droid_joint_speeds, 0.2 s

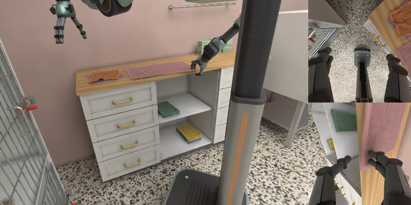R joints -56 35 105 -41 -40 108, 196 -509 877, 50 -50 -71, 50 -50 70, 40, tips 0 -29 146, 12 28 147, -12 28 147. L joints 57 -16 57 -10 -115 100, 639 91 1182, 0 0 -100, 0 -100 0, 126, tips 0 75 145, 12 -74 147, -12 -74 147. Torso joints 901. Camera -54 730 1249, 39 -81 -44, -91 -40 -7

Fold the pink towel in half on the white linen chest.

[-0.02, 0.03, 0.01, 0.01, -0.01, 0.03, 0.76, 0.000, 0.023, 0.000, 0.000, -0.021, -0.002, 0.000, -0.024, 0.001, 0.00, 0.00, 0.00, 0.00, 0.00, 0.00, 0.00, 0.000, 0.000, 0.000, 0.000, 0.000, 0.000, 0.000, 0.000, 0.000, 0.000]
